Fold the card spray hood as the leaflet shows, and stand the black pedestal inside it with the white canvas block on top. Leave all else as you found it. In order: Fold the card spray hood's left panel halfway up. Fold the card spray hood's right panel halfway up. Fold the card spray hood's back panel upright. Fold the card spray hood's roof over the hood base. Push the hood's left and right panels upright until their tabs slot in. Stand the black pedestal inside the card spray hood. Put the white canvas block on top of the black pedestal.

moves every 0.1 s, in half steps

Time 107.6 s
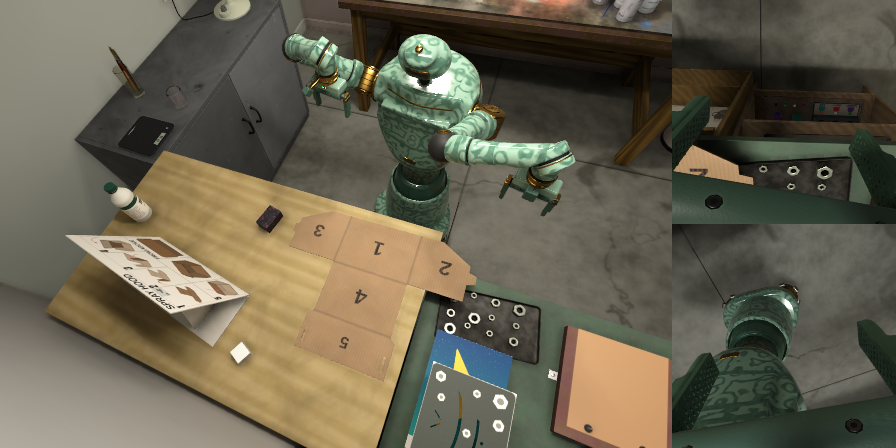C561 R465723479500600500416500555110e433701535 L605740385500600501584501446110e549712422

hold
R502496502 L502496502
R502488502e505486507 L502488502e502492502
R502476502e509472511 L502476502e504482502
R503466504e509460511 L502466504e505472505
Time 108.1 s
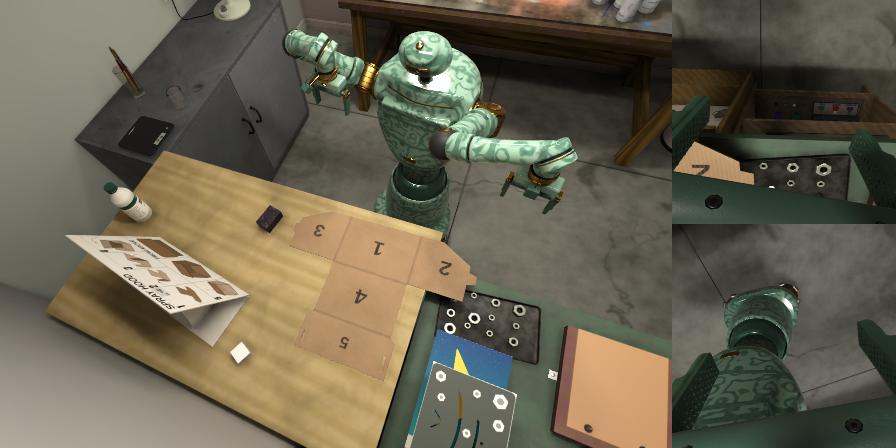C561 R465720479500600500416500555110e434698536 L605737385500600501584500446110e550710422

R503458504e511452511 L502458504e507464507
R502450502e516444514 L502450502e509458509
R500444500e537422531 L502444500e513452512
R500446500498500502500e536422533 L500448500500500502500e511452509
R502452502e525436523 L502454502e507458509
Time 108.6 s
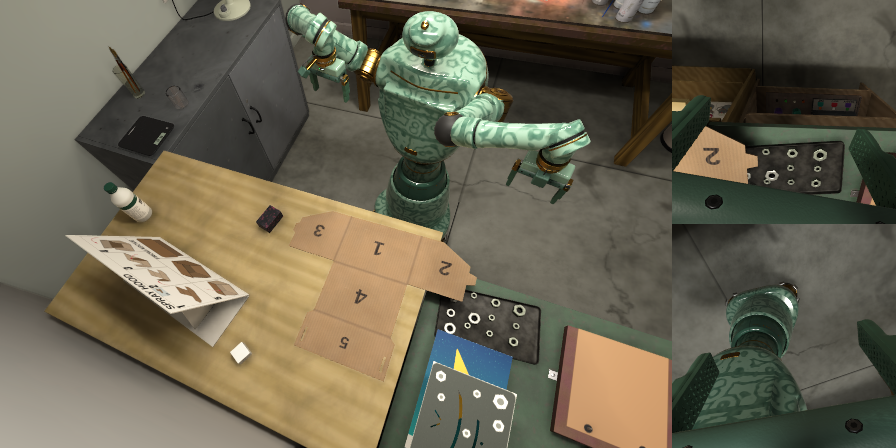C561 R466705480499600499416500555110e441680542 L605722386499600500584501446110e553698425

R500458502e514448514 L500458502e505462507
R498454502498502500500e511452511 L498454500e507460509
R500450504e507454509 L500454500e507458509
R505448509498500500500e507456511 L502456500e505458507
R507448511498500502500e507456511 L500456500e505460507
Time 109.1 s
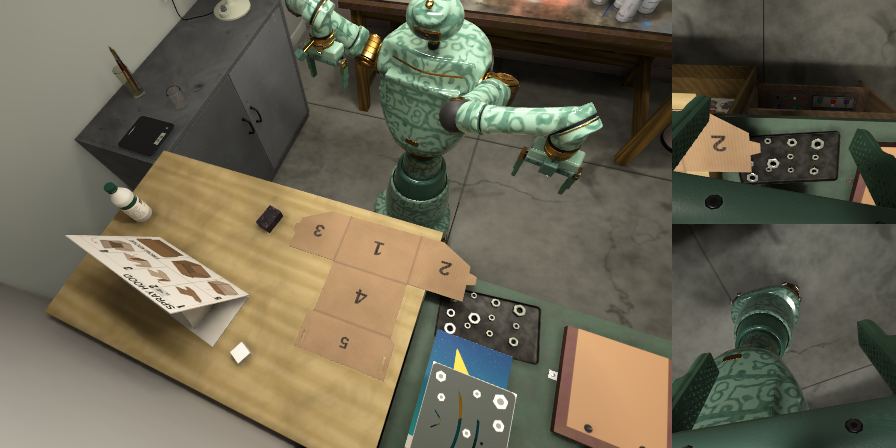C561 R467692481500600498417501556110e444666545 L605710385499600500584501446110e555686427

R507444511498500502500e510450515 L500454500e505458507
R507446511498500502500e510452513 L500456500e505458507
R507446511498500502500e509452513 L500456500e505458507
R507446511498500502500e509452513 L500454500e505458507
R507448509e507454511 L500456500e503460504
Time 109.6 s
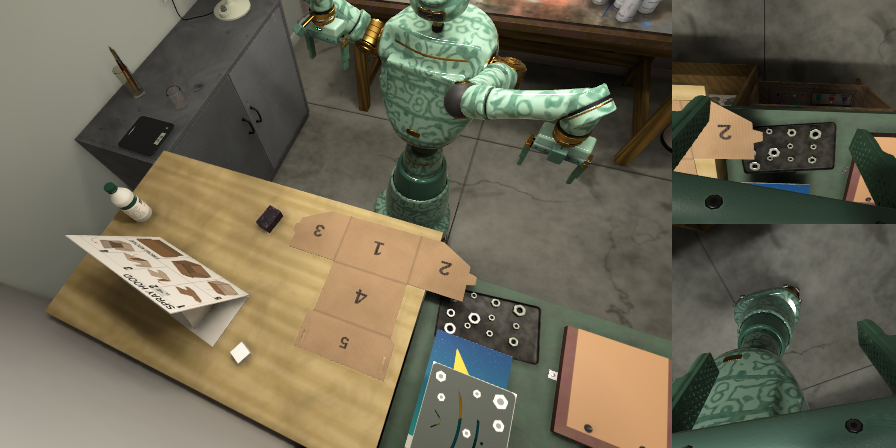C561 R468678484498600495417501556110e446652549 L605697385499600500584501446110e556675428

R507448509498498502500e507454511 L500454500e503458504
R505448509e507454511 L500456500e503458504
R505452509498500502500e501458506 L500460502e502460504
R503460506e496466502 L500466500e500468502
R502472504e496472502 L498474500e500476500
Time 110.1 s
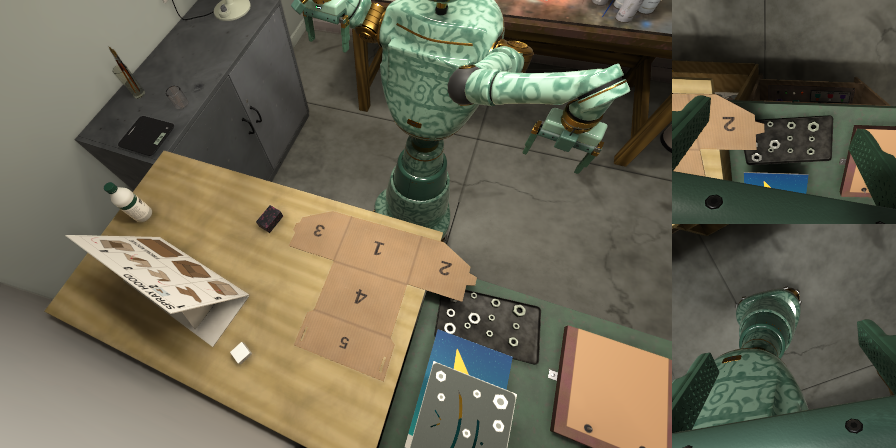C561 R470665486497600494417501556110e447641550 L605687385499600500584501446110e557664429

R502484502e498482502 L500486498e500486500
L500496500
hold
hold
hold
hold
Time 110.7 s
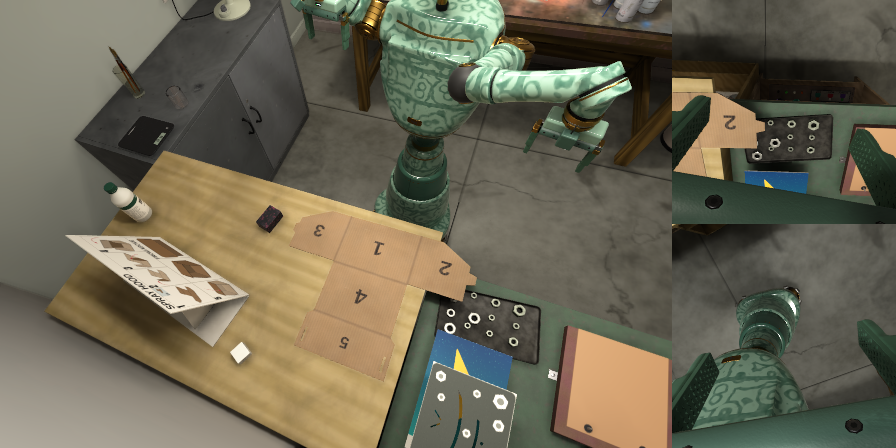C561 R470664486497600494417501556110e446638551 L605686385499600500584501446110e557662429

L502498500500500498500
B502500501
B506499503
B509498505
R496500498 B512498506
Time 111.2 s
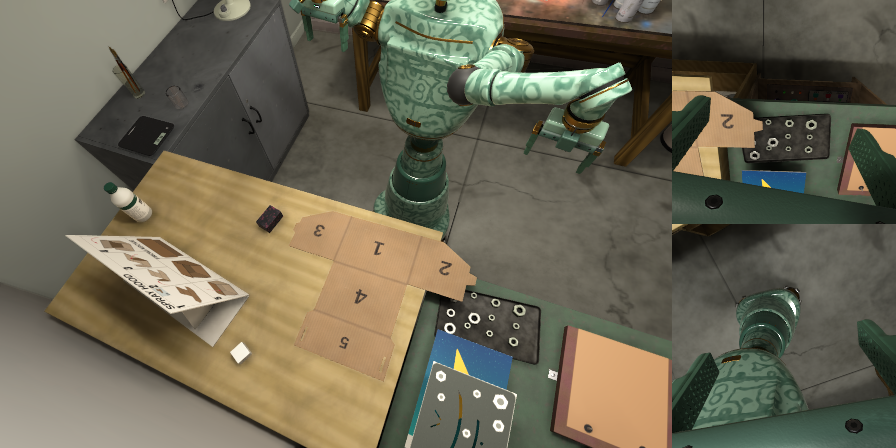C561 R468664483497600494416501555110e445638548 L605686383500600500585500447110e556662428

B515497507
B518497509
B521496511
B523496512
B525496512
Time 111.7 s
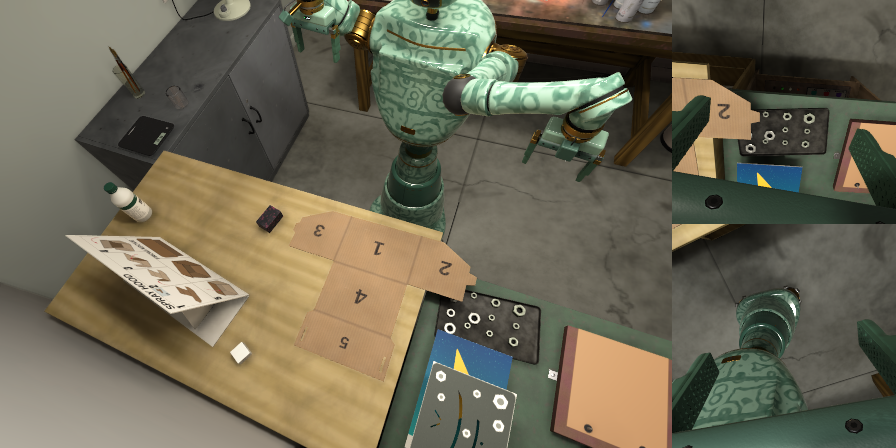C561 R462664471497600493414501551110e437638536 L602686377500600500587500450110e553662420

B526496513
B528495514
B529495515
B529495515
B530495515
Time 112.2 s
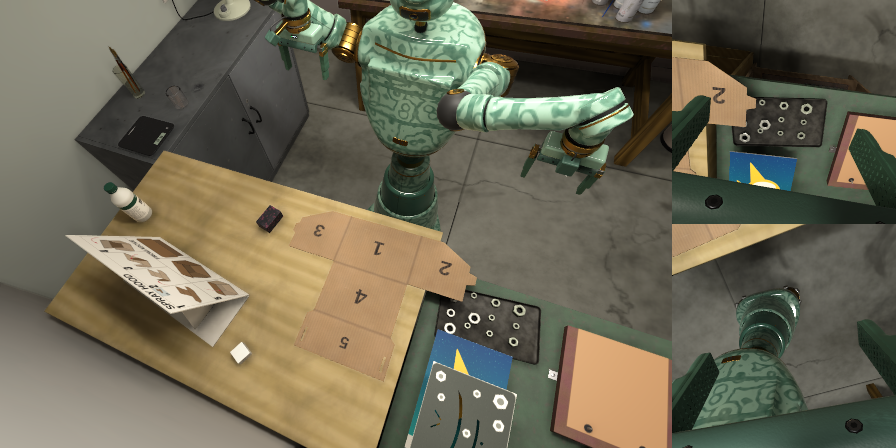C561 R454664454497600493412501547110e426638518 L600686368500600500589500455110e548662408

B530495515
B529495514
B528495514
L500498502 B527496514
B525496513
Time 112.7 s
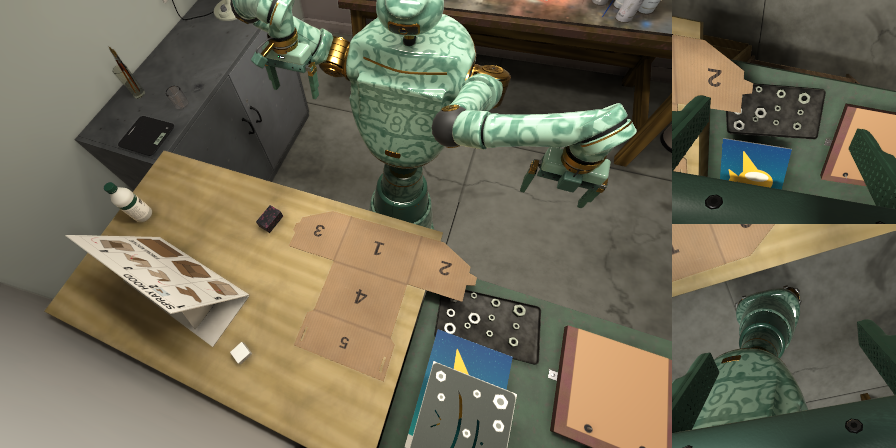C561 R448664437498600493409501542110e416638499 L597686359500600500592500460110e544662396

B522496511
B520496510
B518497509
B516498508
B513498506
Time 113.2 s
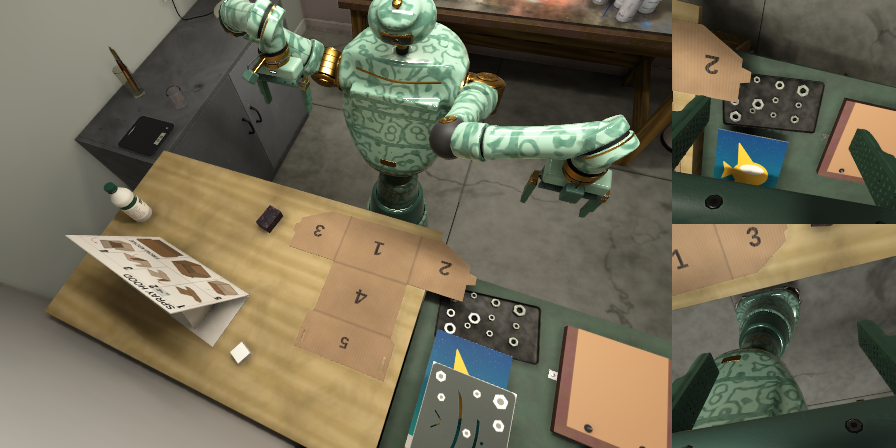C561 R444664425498600493408501539110e410638486 L596686352500600500593500463110e541662387

B509498505
B506499503
hold
hold
hold
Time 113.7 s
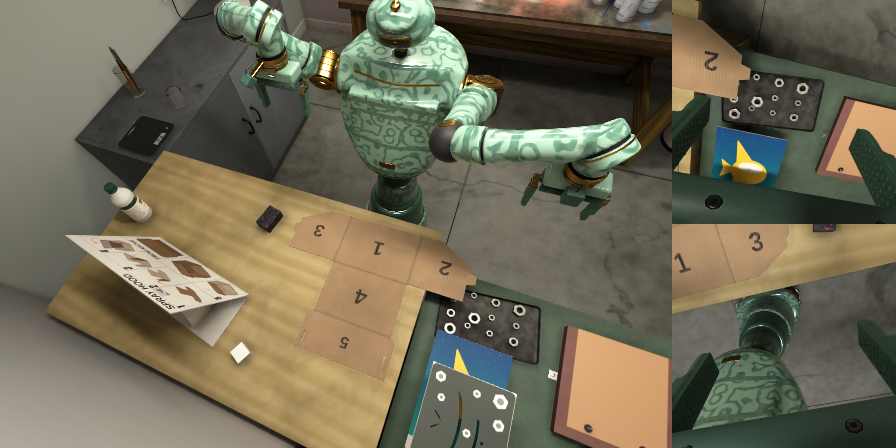C561 R444664423498600493407501538110e408638482 L596686351500600500593500464110e541662385

hold
hold
R507514493507514489500 L522486488505504478500e503508494
R518532486517530478500 L543472475511508457500e508526485
R525548477524542467500 L554468466522512438500e513548473
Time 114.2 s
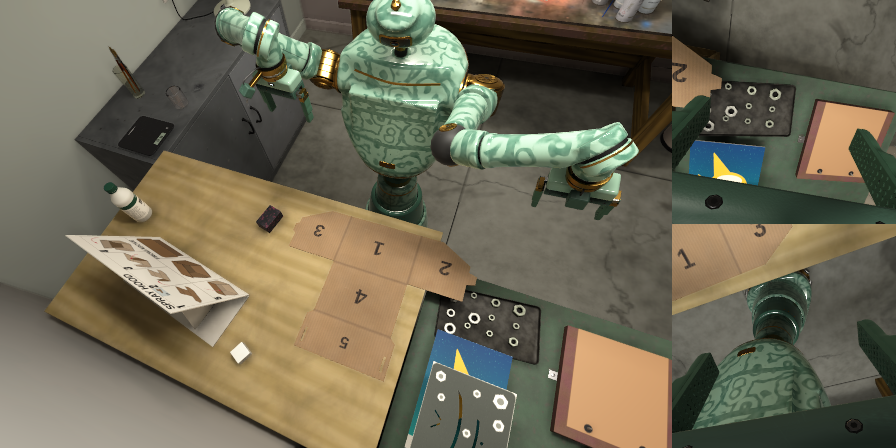C561 R446669421509600501415507552110e407641479 L603682348521598506590483460110e542664384

R532558472531550461500 L557470462531514425500
R534562472533554458500 L544474465538514422500
R538562472535554458500 L530482471545512423500
R542560471535554460500 L517490478549510423500
R544558467535554460500e475560477 L507496479553508424500
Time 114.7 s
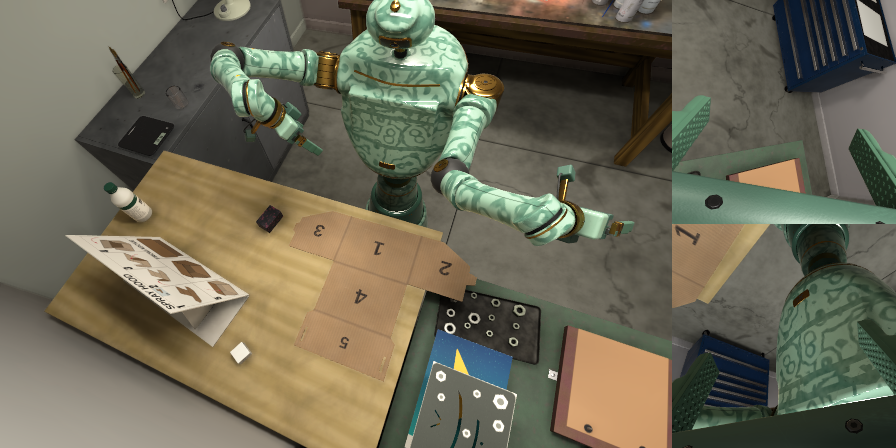C561 R456685413549585517455509589110e399657467 L611676340580551533558451435110e544687377

R547554463535554458500e475558487 L495500477553506426500
R549550462535556460500 L485500478553506426500
R547544459535558462500 L473500477553508424500
R546540455537560462497 L461500473551508424500
R542538453539560462500 L449498470549512425500
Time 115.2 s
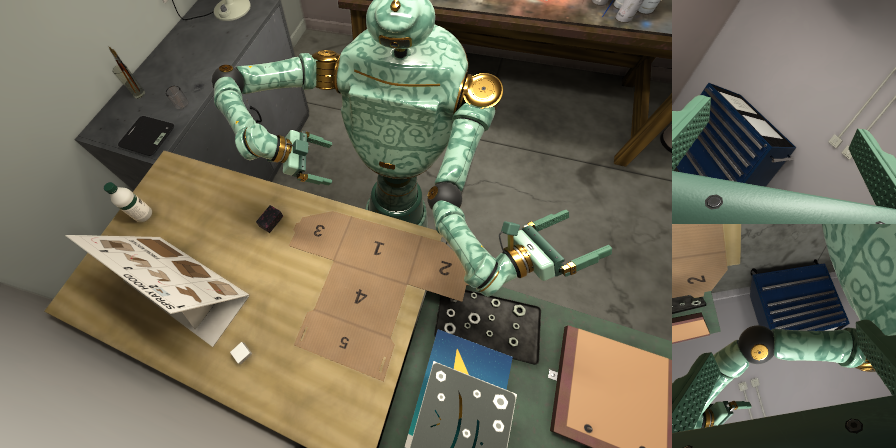C561 R469698401582556506505482598107e394672464 L604676333590471532520463409110e545717380

R538538450541560465500 L440498467549514427500
R534536452544560467500e492536501 L430498461547518427500
R532536453546558469500e494526503 L422496458545524429500
R530536453548558469500e496524500 L417498454544528433500
R528538455550556470500e498522496 L413498451546528435500
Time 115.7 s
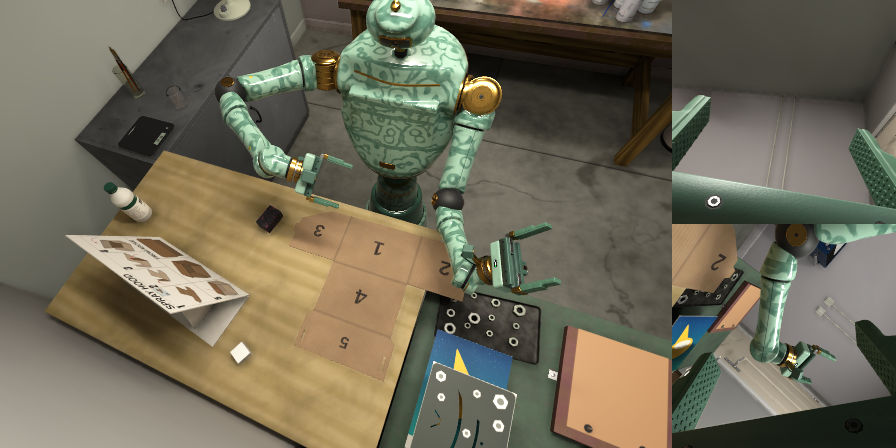C561 R478708388591534477540437566107e392682463 L583675321553416490487504401110e553744393

R527538459550554470500e501516492 L409500449546528439500e529538528
R527538463550554470500 L407504449545530441500e549546532
R524538465552552468500 L403510448547530443500
R524538467552552468497 L405514450547528443500
R522534468552552468500 L407516455547524443500
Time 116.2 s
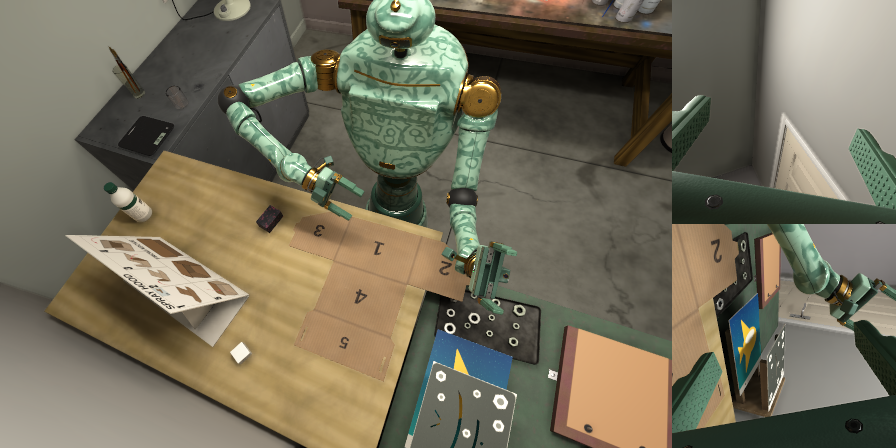C561 R485719377581526448534406505104e393686459 L557678306497417445479555419110e567755401

R519532474552552466500 L408526461547524443500
R519530478549550464500 L415534470545522443500
R517528480549552464500 L422542477546520439500
R514526482547552463500 L431548486546518435500
R510522483545552463500 L444556497545516431500
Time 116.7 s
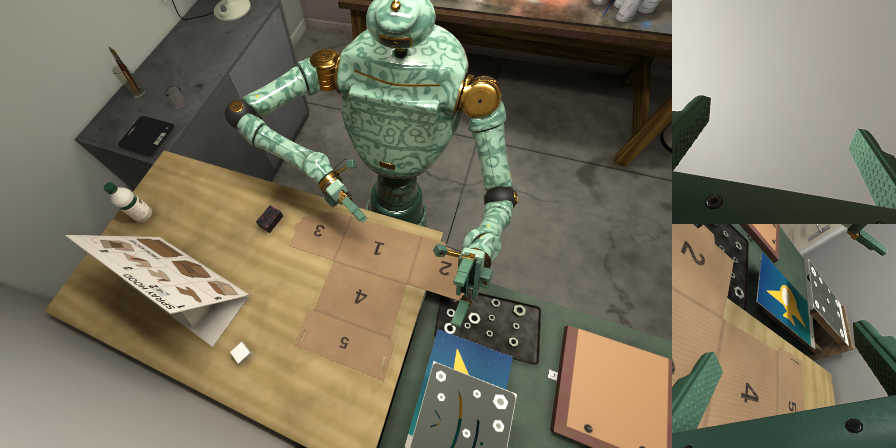C561 R489727371561531427490412454104e397693451 L535690299450463422509587452110e594748395

R506522487544554465500 L461566509543516427500
R501520492542556467497 L480572520541516426500
R498520496542556467497 L505578529539516426500
R496522498542558467500 L524580539537520426500
R494524503542558471500 L536578553537526428500
